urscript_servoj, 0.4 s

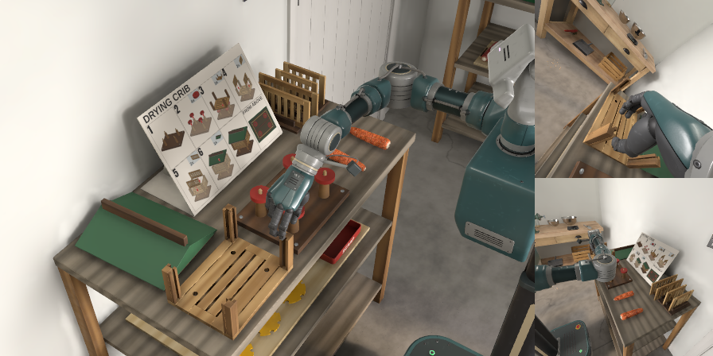R joints 85 7 -83 96 82 -52 -3, 435 261 973, 10 14 -98, -2 99 14, 46, tips 15 17 124, 23 77 125, 6 77 125, -10 40 66, -22 39 59. Torso joints 641. Base. Camera -125 1113 2063, 43 -60 -68, -82 -57 -2
servoj([1.4869, 0.1227, -1.4470, 1.6725, 1.4348, -0.8990, -0.0597])
rq_move(134)
set_thumb([0.015, 0.017, 0.124])
set_index([0.023, 0.077, 0.125])
set_middle([0.006, 0.077, 0.125])
set_ring([-0.010, 0.040, 0.066])
set_little([-0.022, 0.039, 0.059])
set_torso([0.641])
set_base([0.000, 0.000, 0.0000])

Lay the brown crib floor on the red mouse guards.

servoj([1.4305, 0.1305, -1.5042, 1.6708, 1.3784, -0.8389, -0.0666])
rq_move(170)
set_thumb([0.016, 0.030, 0.122])
set_index([0.023, 0.071, 0.124])
set_middle([0.006, 0.071, 0.124])
set_ring([-0.010, 0.040, 0.064])
set_little([-0.021, 0.040, 0.059])
set_torso([0.642])
set_base([0.000, 0.000, -0.0001])
